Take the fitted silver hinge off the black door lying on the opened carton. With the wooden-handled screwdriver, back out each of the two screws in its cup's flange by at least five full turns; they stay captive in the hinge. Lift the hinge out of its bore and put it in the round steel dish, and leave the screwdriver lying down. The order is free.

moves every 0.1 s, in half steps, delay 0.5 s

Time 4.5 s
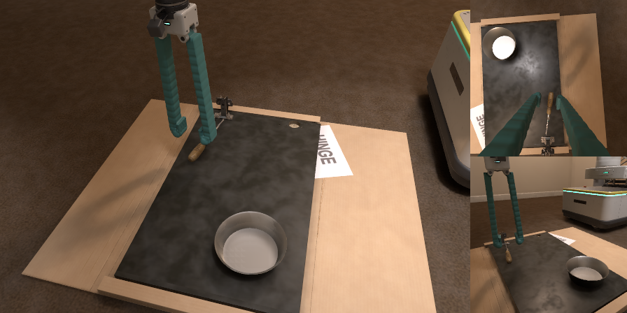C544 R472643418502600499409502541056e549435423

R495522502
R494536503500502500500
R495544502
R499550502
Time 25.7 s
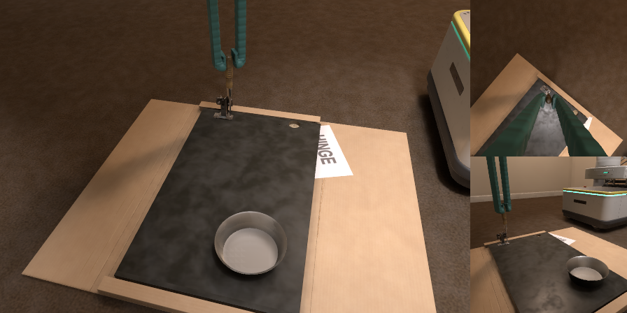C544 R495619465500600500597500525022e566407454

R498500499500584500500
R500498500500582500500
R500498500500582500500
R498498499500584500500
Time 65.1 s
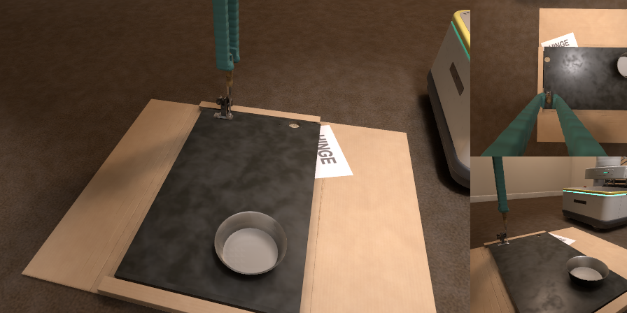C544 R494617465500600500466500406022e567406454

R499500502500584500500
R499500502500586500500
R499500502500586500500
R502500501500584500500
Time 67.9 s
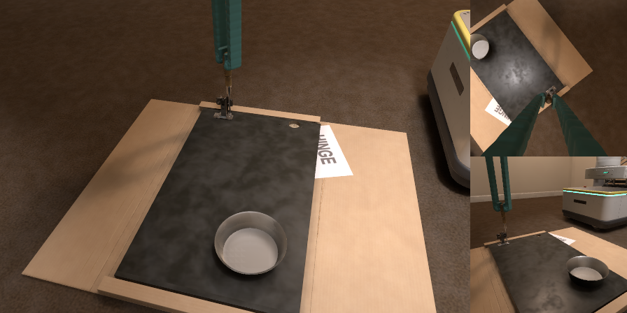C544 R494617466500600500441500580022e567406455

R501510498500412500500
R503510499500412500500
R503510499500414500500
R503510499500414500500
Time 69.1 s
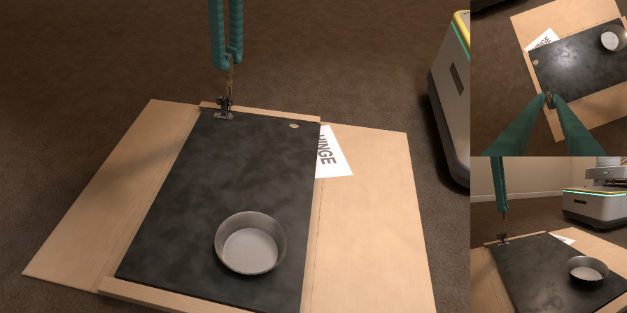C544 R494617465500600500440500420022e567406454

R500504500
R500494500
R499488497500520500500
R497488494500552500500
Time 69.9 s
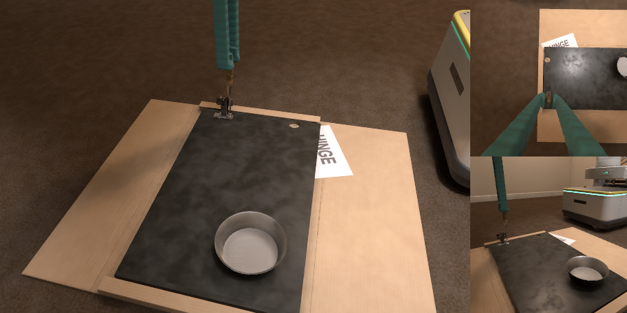C544 R494616465500600500465500406022e567406454

R495498493500582500500
R494498494500584500500
R494498494500584500500
R494500494500582500500
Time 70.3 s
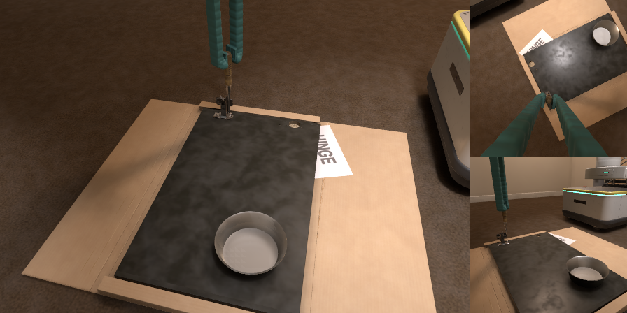C544 R494615463500600500422500437022e568405453

R493498496500582500500
R493498496500582500500
R493498496500582500500
R495498497500582500500
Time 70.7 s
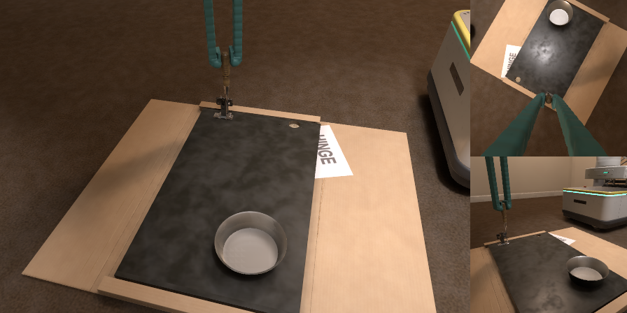C544 R492615462500600500400500493022e567405452

R494500499500582500500
R494500499500584500500
R494500499500584500500
R496498500500582500500
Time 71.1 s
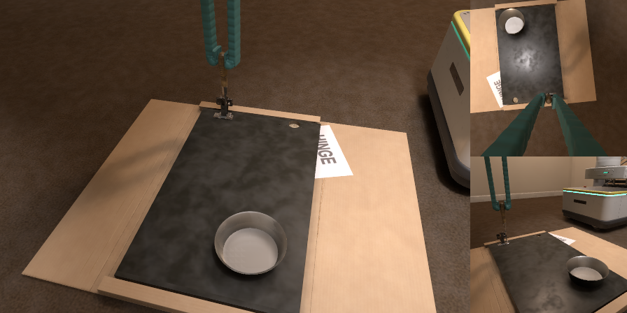C544 R491614461500600500414500551022e567405451

R496498500500582500500
R496500500500582500500
R494500499500582500500
R495500502499582502500
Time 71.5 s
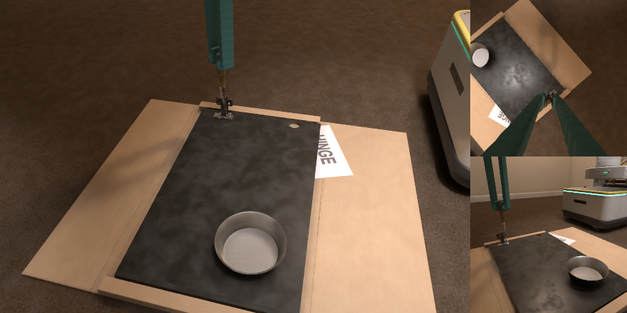C544 R490614460500600500459500591022e566406451

R495500502499584502500
R495500502500584500500
R495500502500582500500
R496500503500582500500
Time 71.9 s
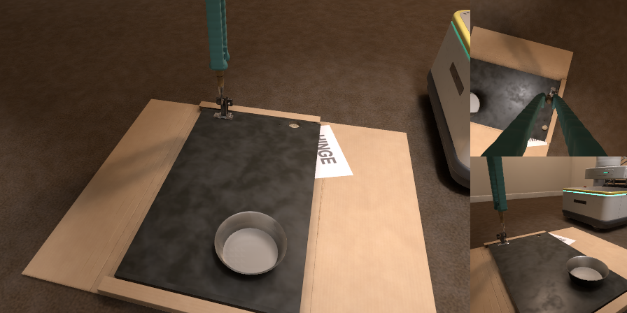C544 R489614460501600500517500598022e566407451

R496502503500582500500
R496502503500584500500
R496502503500584500500
R495500504500584500500
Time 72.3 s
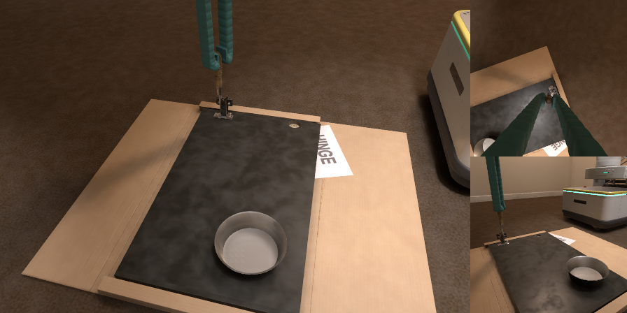C544 R487614461500600500571500571022e566407451

R497502505500584500500
R497502505502584501500
R497502505502584501500
R496502507500584500500
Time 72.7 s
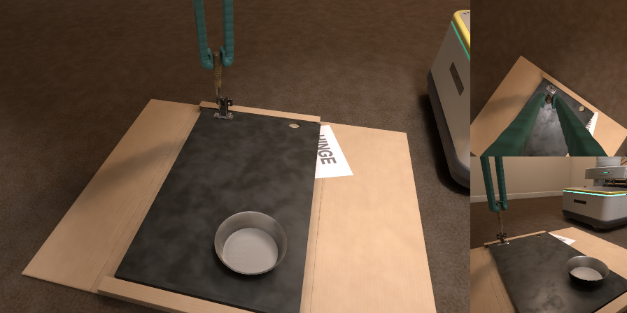C544 R487615461500600500598500517022e565408451

R496504507499584502500
R496506507499586502500
R498504508502586501500
R500506509500582500500
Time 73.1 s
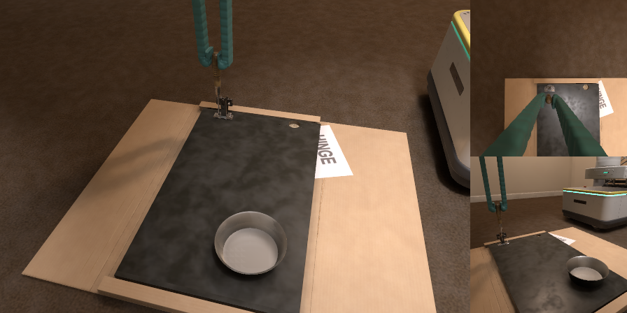C544 R486615462500600500590500457022e565409452

R499506511500568500500
R500508512500550500500
R501504507500528500500
R501502503
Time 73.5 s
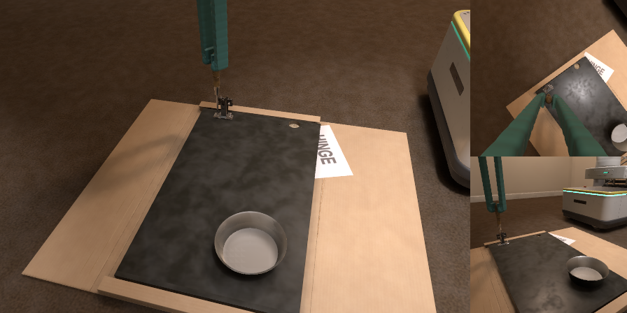C544 R485616464500600500548500412022e564409453

hold
hold
R494502506
R491504513
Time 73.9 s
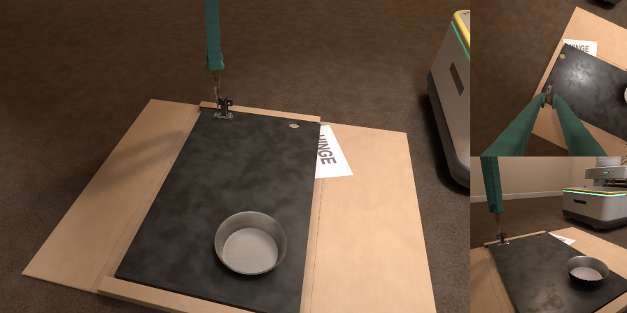C544 R485618466500600500506500400022e564411454

R492504510
R496502503
R497504501
R500506500
R500504500
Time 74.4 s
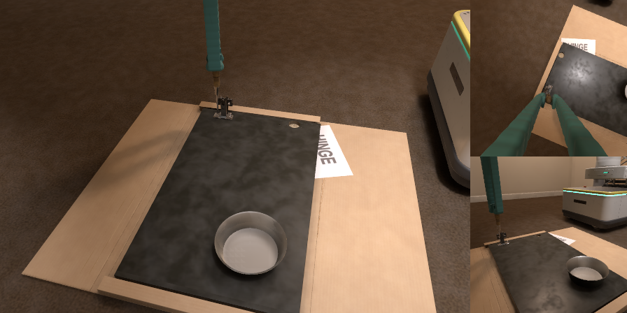C544 R485618466500600500504500400022e563411455

R500500500
hold
hold
hold
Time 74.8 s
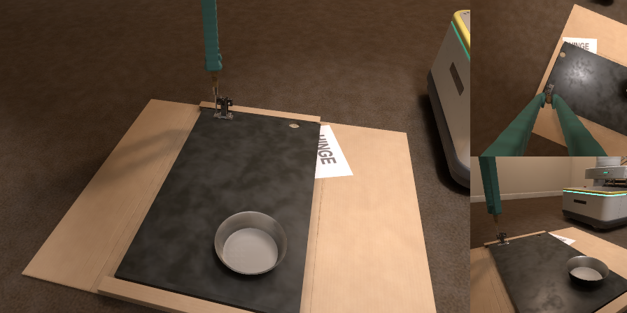C544 R484619468500600500504500400022e563413456

R503506499
R503512499500496500500
R504512500501468498500
R504512500501436498500
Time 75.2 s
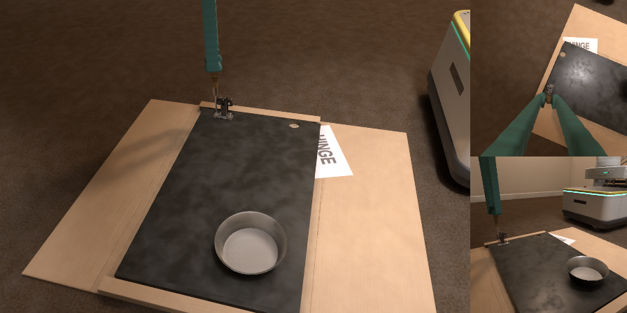C544 R484620468500600500504500400022e562413456

R504512500500420500500
R502512501500414500500
R502512501498412499500
R502512501498412499500
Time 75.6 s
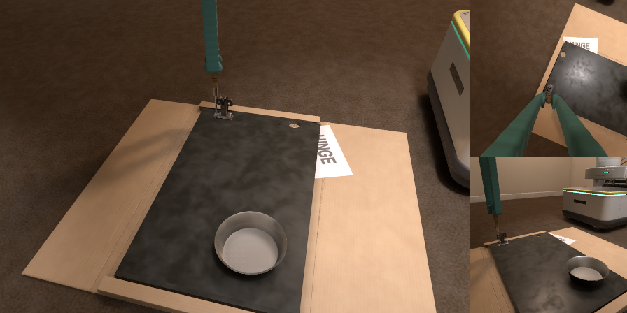C544 R484620468499600500505500400022e562413456

R504512502500412500500
R502512501500412500500
R502512501500414500500
R503512499500414500500
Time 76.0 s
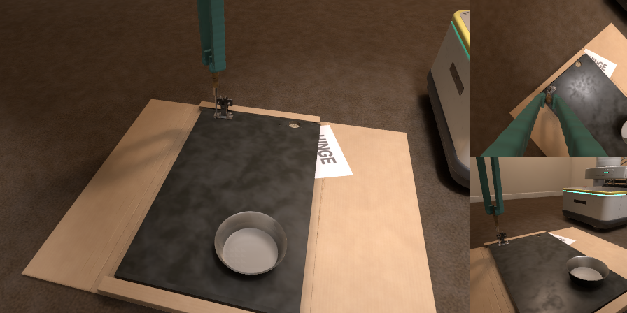C544 R484620468500600500554500416022e562413456

R503512499500414500500
R502512501501414498500
R502512501501412498500
R502512501500412500500
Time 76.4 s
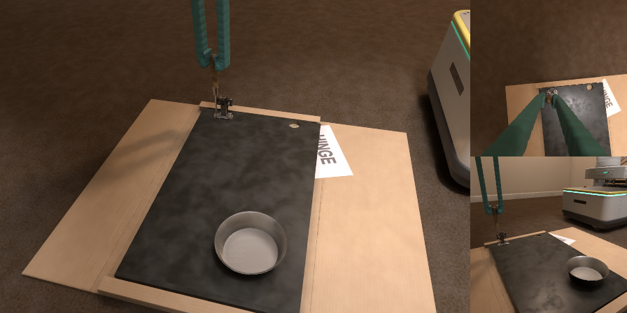C544 R484620468500600500593500463022e562413456

R503512499500412500500
R501512498501412498500
R501512498501412498500
R503512499499412497500
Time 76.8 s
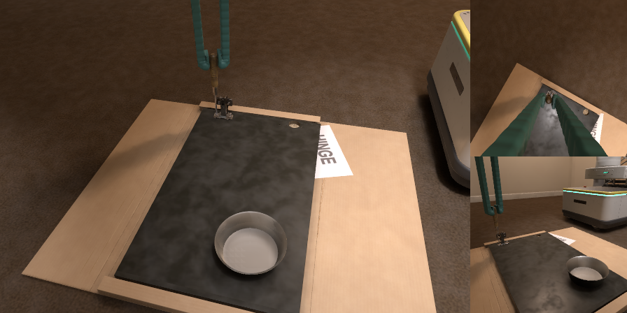C544 R484620468500600500597500522022e562413456

R502512501498412499500
R500512500500412500500
R501512498500412500500
R501512498501412498500
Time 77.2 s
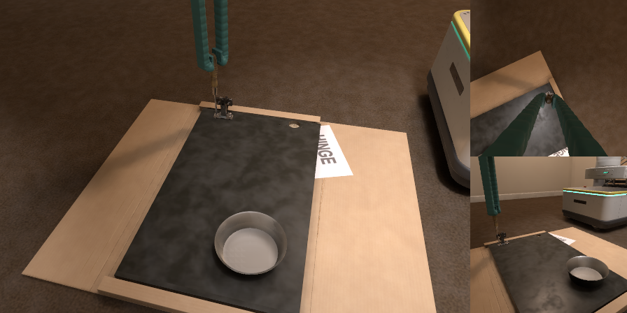C544 R484620468499600500566500575022e562413456

R501512498501412498500
R501512498500412500500
R503512499500412500500
R503514499500412500500
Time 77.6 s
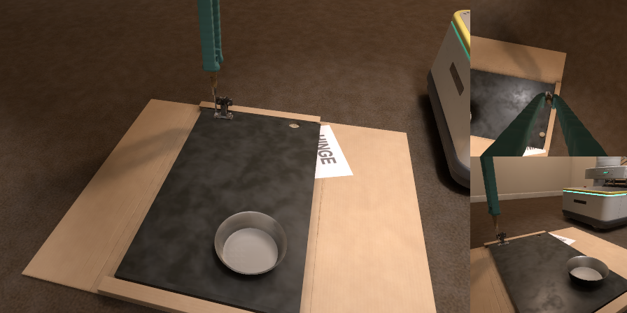C544 R483620468500600500510500600022e562413456

R503514499500412500500
R501514498501412498500
R504514497501412498500
R504514497500412500500
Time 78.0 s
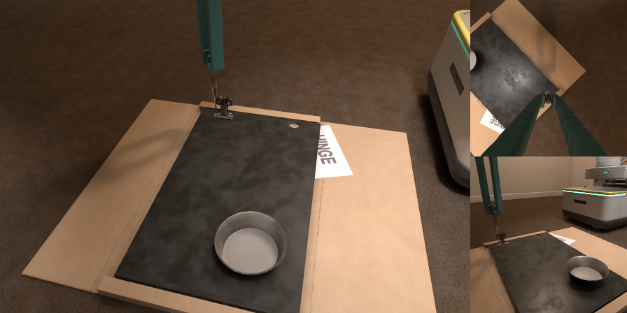C544 R483620468500600500450500586022e562413456

R503514499500412500500
R503512499500412500500
R503512499500412500500
R503512499500414500500
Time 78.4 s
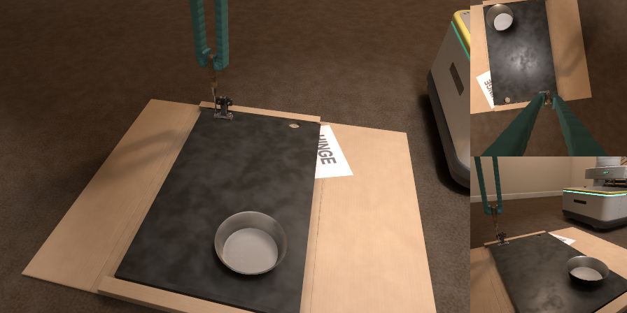C544 R483620468500600500409500541022e562413456

R503512499500416500500
R503514499500414500500
R503514499500412500500
R504514500500416500500
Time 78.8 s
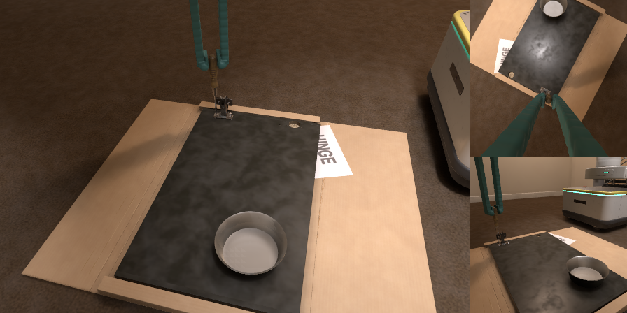C544 R483620468500600500402500479022e562413456

R504514500500444500500
R503514499
hold
hold
